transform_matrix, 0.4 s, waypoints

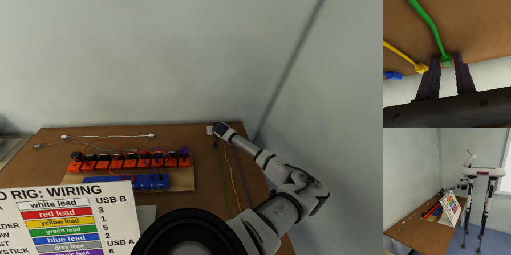R 864 -164 817, 71 1 -71, -1 100 0, 21. Base. Camera 250 -3 1479, 69 -3 -72, -4 -100 0
matrix: -0.707 -0.011 0.707 0.864 -0.008 1.000 0.007 -0.164 -0.707 0.000 -0.707 0.817; gripper: 0.021
base: 0.000 0.000 0.000

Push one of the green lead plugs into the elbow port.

matrix: -0.707 -0.010 0.707 0.864 -0.007 1.000 0.006 -0.164 -0.707 -0.001 -0.707 0.817; gripper: 0.000
